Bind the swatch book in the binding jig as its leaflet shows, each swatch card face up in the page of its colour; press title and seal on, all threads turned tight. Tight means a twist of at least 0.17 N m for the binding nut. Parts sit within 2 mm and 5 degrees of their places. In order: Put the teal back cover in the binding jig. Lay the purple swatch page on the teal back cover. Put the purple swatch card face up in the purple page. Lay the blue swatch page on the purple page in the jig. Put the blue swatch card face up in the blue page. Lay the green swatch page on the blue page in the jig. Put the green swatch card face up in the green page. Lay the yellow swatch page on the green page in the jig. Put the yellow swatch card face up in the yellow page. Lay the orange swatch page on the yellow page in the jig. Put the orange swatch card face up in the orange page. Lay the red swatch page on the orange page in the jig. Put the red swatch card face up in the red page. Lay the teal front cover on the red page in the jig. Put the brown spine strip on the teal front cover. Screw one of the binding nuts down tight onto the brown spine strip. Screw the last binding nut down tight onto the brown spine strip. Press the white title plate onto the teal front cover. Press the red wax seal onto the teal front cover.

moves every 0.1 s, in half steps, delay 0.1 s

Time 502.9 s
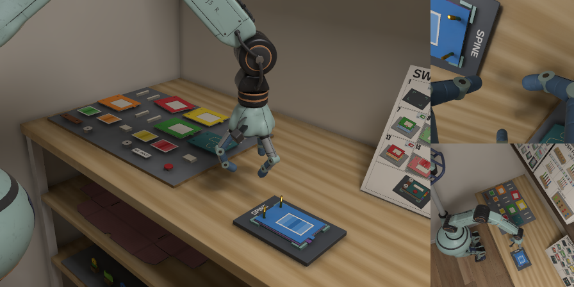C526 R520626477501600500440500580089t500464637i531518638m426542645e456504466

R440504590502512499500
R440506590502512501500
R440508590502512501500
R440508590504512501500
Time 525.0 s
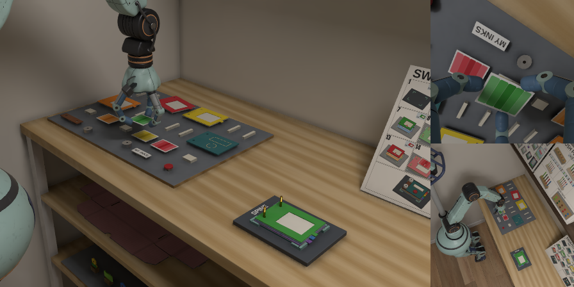C526 R459626531499600500427499568052t500466637i529516637m471516637e427493491

R573500422499502498500
R571500422
R573500422
R573500422m503500499
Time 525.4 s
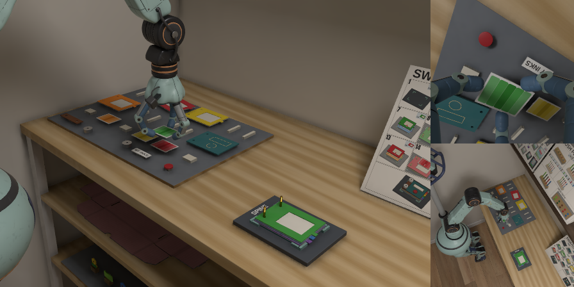C526 R475626513499600500427500568052t500466637i529516637m471516637e434493483

R573502422
R573500422
R571500422
R573500422
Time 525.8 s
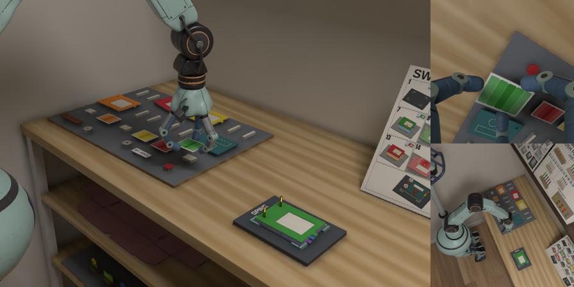C526 R491626497499600500427499568052t500466637i530516637m471517637e442495476

R575500423
R573500422498502499500
R573500422
R573500422
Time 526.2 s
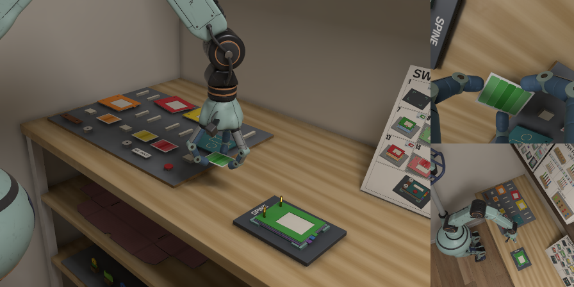C526 R507626480499600500427499569052t500466637i530516637m471517637e450499468

R570500424t500501499i497500499
R570500424
R573500422
R572500424i497499499
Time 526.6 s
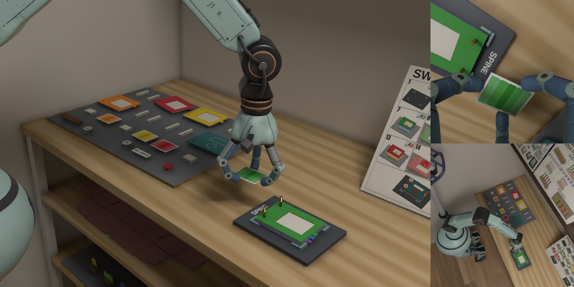C526 R524626463499600500428499569051t500467637i529517637m471517637e459506460

R564502430
R556502440499502498500
R544500454
R530500467
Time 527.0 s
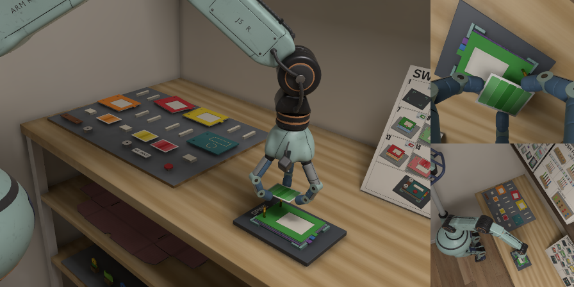C526 R538626448499600500428499569051t500467636i529517637m471517637e466515452

R515500483
hold
R502498501
hold
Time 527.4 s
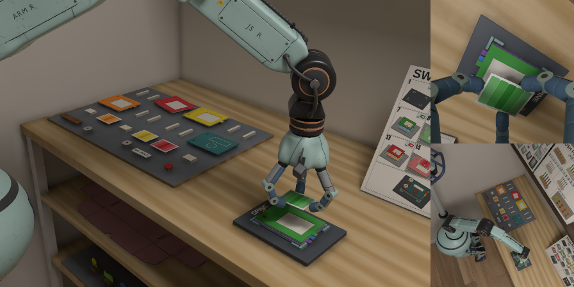C526 R542626443499600500428500570051t500467636i529517637m471517637e468518449

R500500500
hold
hold
R500512500
R502526501
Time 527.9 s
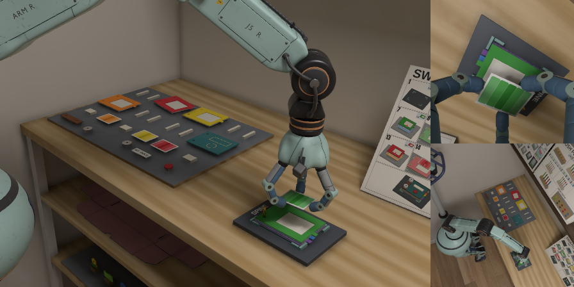C526 R542626443500600499428500570051t500467636i529517637m471517637e468518449

R502536501
R502540501
R502534501
R500526500
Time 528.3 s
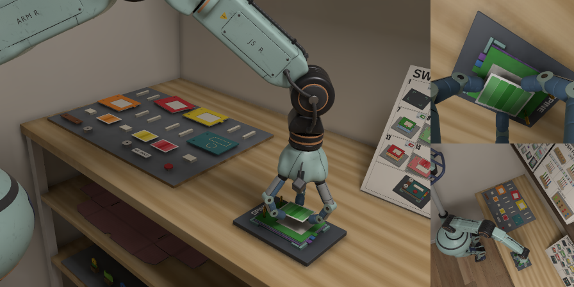C526 R543634443500600499428500570051t500467636i529517637m471517637e471522449

R500514500
hold
hold
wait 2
R500504500
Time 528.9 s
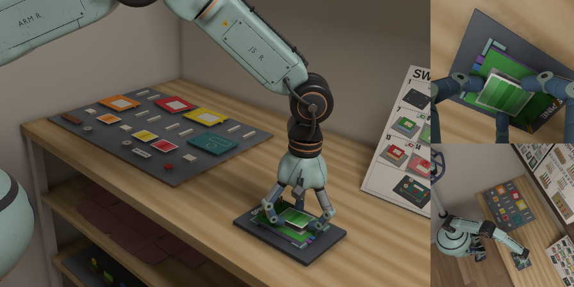C526 R543637443500600499428500570051t500467636i529517637m471517637e472524449

R500508500
hold
R500502500t500500501
hold
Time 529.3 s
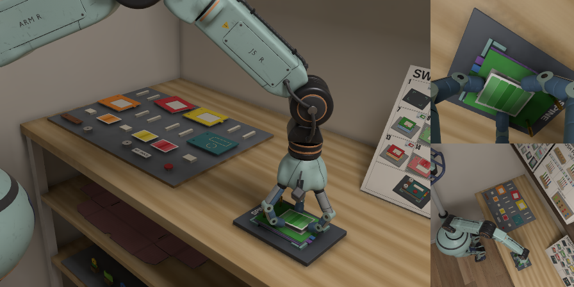C526 R543638443500600499428500570051t500467636i529517637m471517637e472525449

hold
hold
Rt500501499
Ri497500499m502499500
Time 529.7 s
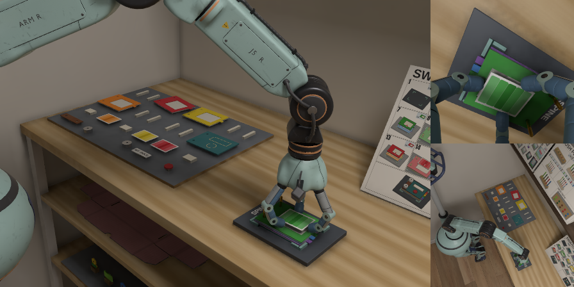C526 R543638443500600499428500570052t500466637i530517637m471517637e472525449

Rt500501500i499500500m501500500
Rt500499502i501500501m499500501
Rt500496504i503501504m497502504
Rt500496504i503502504
